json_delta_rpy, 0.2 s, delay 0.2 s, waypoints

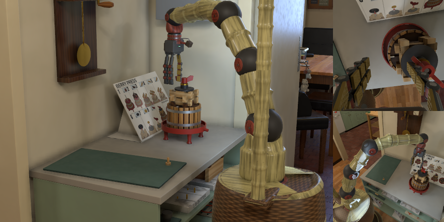R 601 -352 299, 0 0 -100, -3 -100 0, 76. Base. Camera -570 1663 715, 50 -83 -24, -86 -52 0

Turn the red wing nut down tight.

{"arm": {"position": {"x": 9.4, "y": -7.3, "z": 0.4}}, "base": {"forward": 0.3, "left": 0.3, "turn_left": 0.0}}
